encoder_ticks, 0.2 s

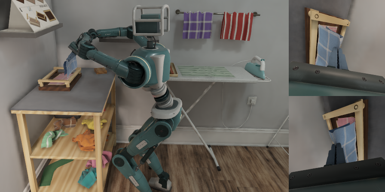R joints 119 33 -116 77 -83 48 118, 672 -174 208, 64 20 -74, -71 -22 -67, 2. L joints 107 -1 -94 64 65 -87 -8, 625 -18 208, 64 20 -74, 71 23 67, 2. Torso joints 294. Base. Camera -397 1448 660, 27 -88 -39, -95 -31 3
3398,2428,729,2925,1106,2595,3385,2,3264,2036,979,2772,2793,1055,1955,2,294,0,0,2048

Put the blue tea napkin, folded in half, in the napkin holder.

3374,2409,736,2884,1095,2560,3377,0,3254,2026,966,2736,2763,1084,1941,0,294,0,0,2048
